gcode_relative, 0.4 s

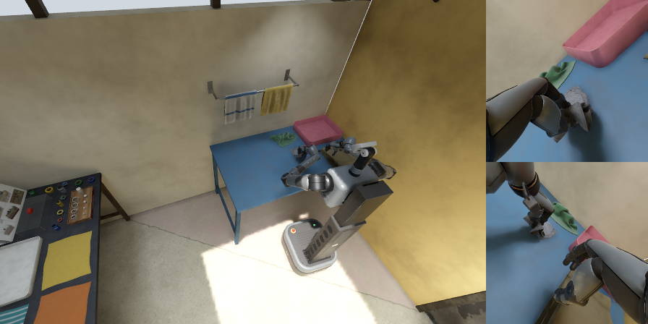R 484 -224 156, 0 -1 -100, 95 32 -1, 50, tips 17 13 123, 27 80 125, 6 80 125, -16 80 121. L 593 -27 71, 10 -1 -99, -99 4 -10, 4, tips 16 -30 124, 24 -51 125, 6 -52 126, -13 -49 121. Base. Camera -526 925 1469, 62 -21 -75, -28 -96 5

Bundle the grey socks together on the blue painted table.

T1 G91 G1 X0.0 Y0.0 Z0.0 A0.0 B0.0 C0.0 S50.4
T2 G91 G1 X25.6 Y0.1 Z14.6 A-0.1 B4.4 C1.3 S0.0
